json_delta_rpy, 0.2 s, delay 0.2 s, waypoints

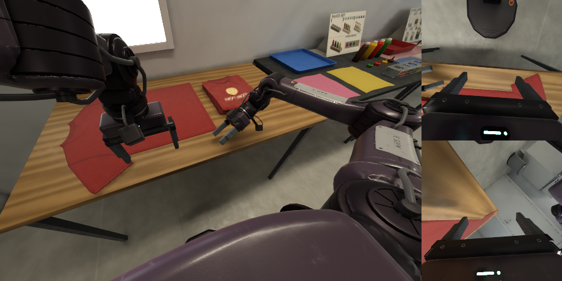R 453 -196 89, -17 87 -47, -83 13 55, 110. L 374 31 216, 0 0 -100, 0 100 0, 110. Base. Head -22 50. Camera 126 -31 508, 59 -24 -77, -37 -93 0

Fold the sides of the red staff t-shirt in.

{"right": {"position": {"x": 6.6, "y": 50.2, "z": -12.5}, "rotation": {"roll": -6.0, "pitch": -10.9, "yaw": 19.4}}, "left": {"position": {"x": -0.2, "y": -0.2, "z": 0.3}, "rotation": {"roll": -0.1, "pitch": 0.0, "yaw": 0.0}}, "base": {"forward": 0.2, "left": 0.5, "turn_left": 0.0}}
